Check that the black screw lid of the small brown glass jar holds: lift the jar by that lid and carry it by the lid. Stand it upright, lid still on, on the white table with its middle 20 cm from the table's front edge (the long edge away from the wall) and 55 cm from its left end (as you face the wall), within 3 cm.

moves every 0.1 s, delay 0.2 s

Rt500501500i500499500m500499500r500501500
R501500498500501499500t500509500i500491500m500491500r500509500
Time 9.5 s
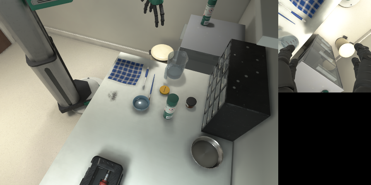C556 R525640474500600500457500590126t518426647i518574647m482574647r482426647e501579480

R503500494499502498500t500512500i500488500m500488500r500512500
R505500487499504495500t500511500i500489500m500489500r500511500
R509499479498506492500t500508499i500490499m500490499r500510499
R512498470498508489500t500506500i500489500m500489500r500511500
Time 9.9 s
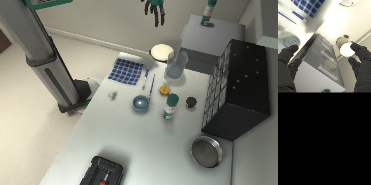C556 R526640471504600499460502592108t518438647i518562647m482562647r482438647e500579478

R515497464498510487500t500505500i500489500m500489500r500511500
R517495460498511487500t500506500i500495500m500495500r500505500
R519494457498512487500t500507500i500496500m500496500r500504500
R520494456498512488500t500508500i500497500m500497500r500503500
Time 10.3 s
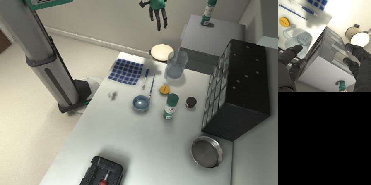C556 R533639456521598494475511596089t518445647i518550647m482550647r482450647e496579468

R520493455499512490500t500504501i500487500m500487500r500513500
R520494455499512491500t500499500i500498500m500498500r500502500
R520495455500511492500t500501500i500496500m500496500r500504500
R520495455501510493500i500504500m500504500r500496500
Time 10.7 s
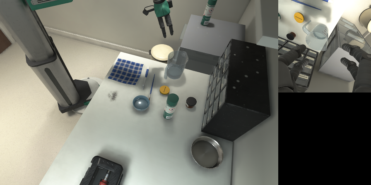C556 R543636434536592487498515599077t518451647i518544647m482544647r482456647e498579454

R521496454501510495500
R521498454502510497500
R521499455503510497500
R521499455503510498500
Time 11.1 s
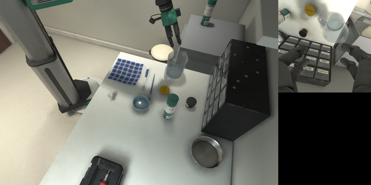C556 R552634416540590484512512599077t518453647i518546647m482546647r482454647e505579437

R521499454503510498500
R521500454503510499500
R521500455503509499500
R520500457503508499500
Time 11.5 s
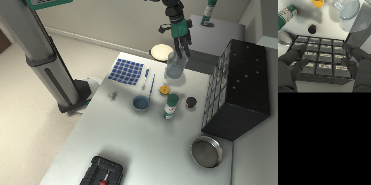C556 R561634395540590483527506596078t518453647i518546647m482546647r482454647e515579419

R518499459502508498500
R515499465502507498500
R513500473502505499500
R509500481501504500500
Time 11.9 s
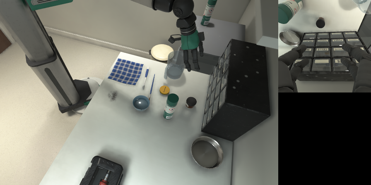C556 R569634377540590482538501592078t518453647i518546647m482546647r482454647e524579403

R505500488
R503499495500501500500
hold
R500500500
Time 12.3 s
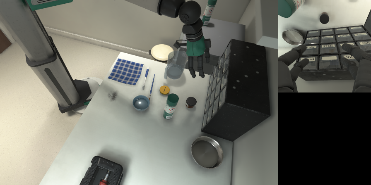C556 R572634371539590482542500591078t518453647i518546647m482546647r482454647e527579397

hold
hold
R500502500
R500505500e499505500
R500509500e499509500
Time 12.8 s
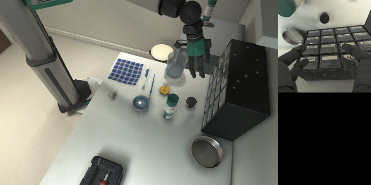C556 R572634371539590482542500591078t518453647i518546647m482546647r482454647e527579397

R501514500e500514500
R501518500e500518500
R500522500e501520499
R500526500e502521499
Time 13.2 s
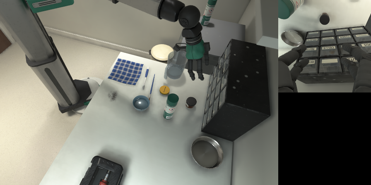C556 R572640371539590482542500591078t518453647i518546647m482546647r482454647e528585397

R500529500e503522498
R500528500500500499500e502522499
R500526500e500521500
R500527500e500522500
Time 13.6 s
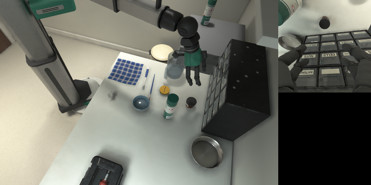C556 R572652371538591482542500591078t518453647i518546647m482546647r482454647e528595397

R500527500e500521500
R500526500e500521500
R500526501e499522501
R500526500e500522500
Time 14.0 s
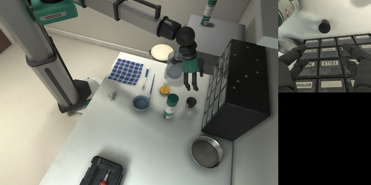C556 R572660371538591482542500591078t518453647i518546647m482546647r482454647e528605397

R500526500e500521500
R500526500e500521500
R500527500e501522500
R500527500e500522500
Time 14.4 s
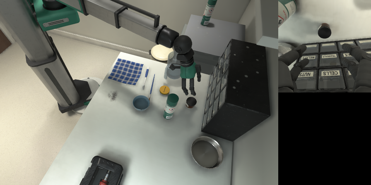C556 R572672371538591482542500591078t518453647i518546647m482546647r482454647e528615397

R500526500e500522500
R500526500e500521500
R500526500e500521500
R500526500e500521500
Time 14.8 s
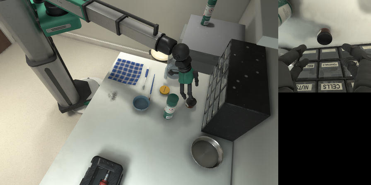C556 R572680371538591482542500591078t518453647i518546647m482546647r482454647e528625397

R500526500e500522500
R500527500e500521500
R500526500e500522500
R500522500e498522501
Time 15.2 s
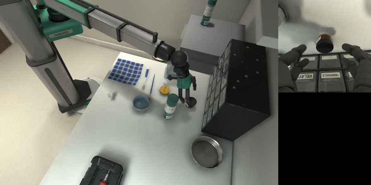C556 R572690371538591482542500591078t518453647i518546647m482546647r482454647e528635397

R500517500e496519502
R500511500e498512501
R500505500e499505501
hold
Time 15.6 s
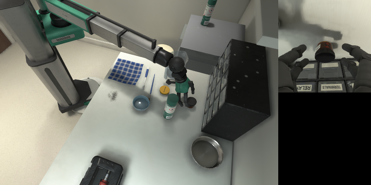C556 R572698371539590482542500591078t518453647i518546647m482546647r482454647e527643397

hold
hold
R504500498
R508500496t500501500i500499500m500499500r500501500
R513500495t500505500i500494500m500494500r500506500
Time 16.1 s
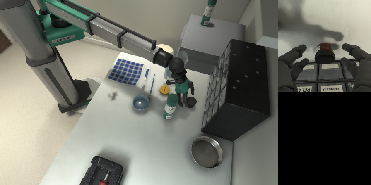C556 R572698371539590482542500591078t518453647i518546647m482546647r482454647e528643397

R516500494t500503500i500497500m500497500r500503500
R516500493t500505499i500493499m500493499r500507499
R513500494t500512499i500484498m500484498r500516498
R509500496t500502500i500497500m500497500r500503500
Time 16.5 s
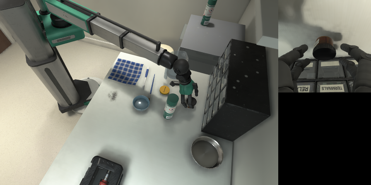C556 R579698368539590482542500591067t518458646i518541646m482541646r482459646e534643394

R505500497500499500500i500503500m500503500r500497500
hold
Ri500504500m500504500
hold
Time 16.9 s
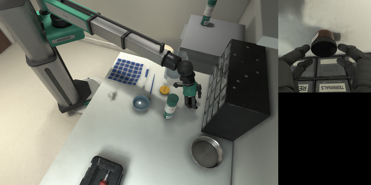C556 R581698367539590482541500591064t518459647i518539646m482539646r482461646e537643392

Rt500509500i500491501m500491501r500509501
Rt500512499i500488500m500488500r500512500
Rt500512500i500488500m500488500r500512500
R501500500t500499500i500500499m500488500r500512500
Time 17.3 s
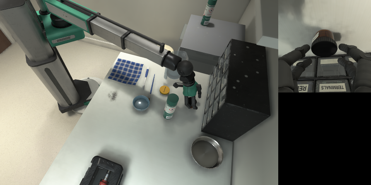C556 R581698367539590482541500591053t518466647i518534647m482534647r482466647e537643392

Rt500501500i500499500
Rt500512497i500482496m500486496r500513496
Rt500525492i500466489m500474488r500526488
Rt500532488i500456481m500466481r500533482
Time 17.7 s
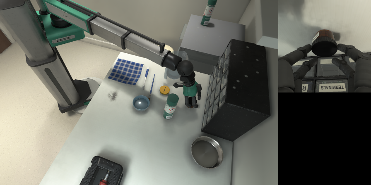C556 R581698367539590482541500591050t518467647i518533647m482518645r482482645e537643392

Rm500476487r500524487
Rt500533488i500453479m500483492r500517492
hold
hold
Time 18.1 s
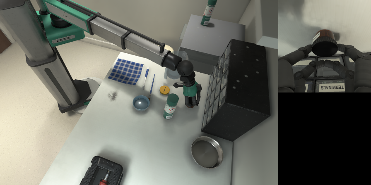C556 R582698367539590482541500591048t518469646i518533646m482505639r482495639e537643392

hold
R499497500
R500491500e499492501
R500483500e499484501
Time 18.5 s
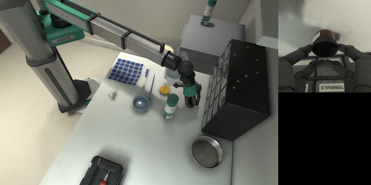C556 R581698367539590482541500591048t518469646i518533647m482505640r482495640e537642392

R500476500e498479501
R499472500e496478502
R500472500e496478502
R500473500e498478501
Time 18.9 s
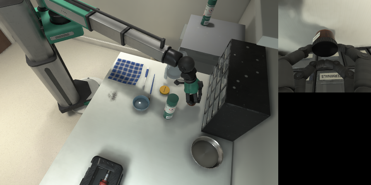C556 R581689367540590482541500591048t518469646i518533647m482505640r482495640e536634393

R500479500e502478500
R500487500e503486499
Re501496500
hold
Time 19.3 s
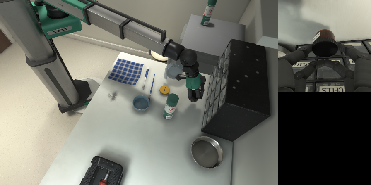C556 R581680367539590482541500591048t518469646i518533646m482505640r482495640e537625392

hold
hold
R496500504
R490500509
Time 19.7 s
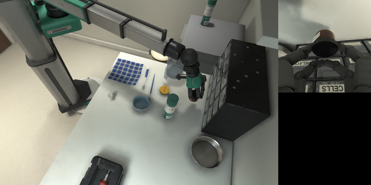C556 R581681367539590482541500591048t518469646i518533647m482505640r482495640e537625392

R481500516
R472500521
R463500523
R456500522500501500500
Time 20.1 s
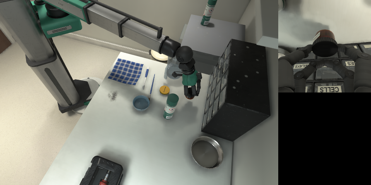C556 R574681373539590482541500591048t518469646i518533647m482505640r482495640e529625399

R452501516500502500500
R451501510500503501500
R450501502501504501500
R450500495501505501500
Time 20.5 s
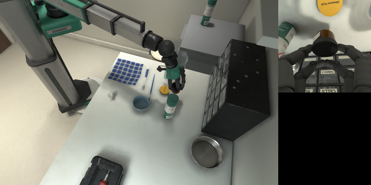C556 R550681381539590481544500590048t518469646i518533646m482505640r482495640e509625407

R451500488500506501500
R453500484500507500500
R454501480500507500500
R455501476500508501500
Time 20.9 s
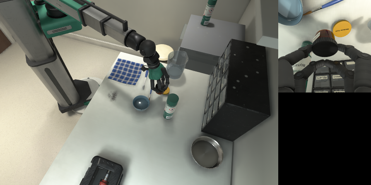C556 R531681376537590478552500586048t518469646i518533647m482505640r482495640e490625406

R457501474500508501500
R458500472500509501500
R460500470500509501500
R461500468500509501500
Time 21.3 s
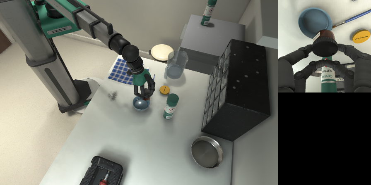C556 R512681365533591474562500579048t518469646i518533647m482505640r482495640e474625399

R462500466500509500500
R463500466500509500500
R464500465500509501500
R465500465500508501500
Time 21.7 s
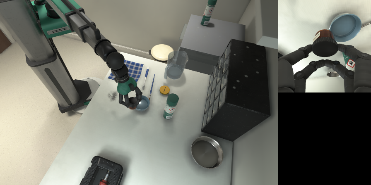C556 R495681350530591470572500570048t518469646i518533647m482505640r482495640e462625389

R468500466500508501500
R471500469500508501500
R477500474500506500500
R482500480500505500500
